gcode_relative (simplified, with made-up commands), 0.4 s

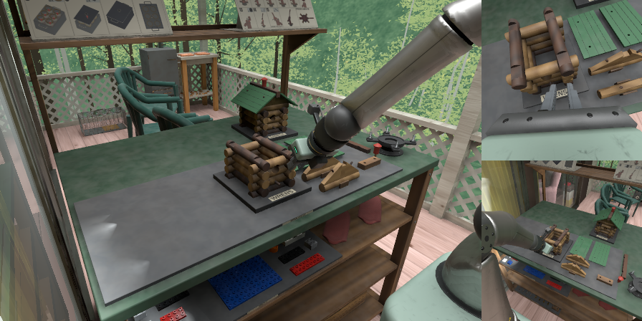R 487 101 119, 65 -8 -75, -19 -98 -6, 20. Camera -55 643 504, 75 -50 -44, -55 -83 0

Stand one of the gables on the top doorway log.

G91 G1 X-18.8 Y-38.7 Z8.4 A5.3 B5.8 C-13.4 S23.5
